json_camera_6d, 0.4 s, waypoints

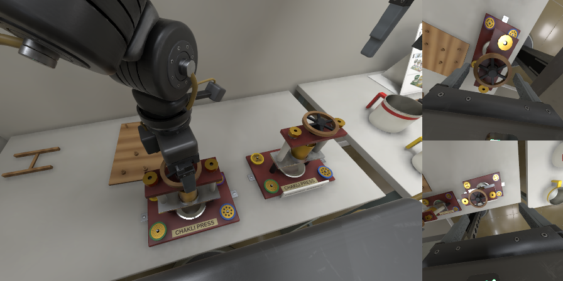R 339 -174 305, 0 63 78, 97 -19 15, 110. L -60 46 335, 0 63 78, 41 71 -57, 96. Base. Camera 538, 0 -63 -78
{"right": {"position": [0.339, -0.174, 0.305], "rotation": [-0.245, -0.755, 0.609, 0.970, -0.190, 0.154], "gripper": 0.110}, "left": {"position": [-0.060, 0.046, 0.335], "rotation": [0.913, -0.318, 0.255, 0.408, 0.711, -0.573], "gripper": 0.096}, "base": [0.000, 0.000, 0.000]}

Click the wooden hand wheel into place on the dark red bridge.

{"right": {"position": [0.339, -0.173, 0.305], "rotation": [-0.245, -0.755, 0.609, 0.970, -0.190, 0.154], "gripper": 0.110}, "left": {"position": [-0.097, 0.015, 0.280], "rotation": [0.913, -0.318, 0.255, 0.407, 0.710, -0.574], "gripper": 0.096}, "base": [0.000, 0.000, 0.000]}
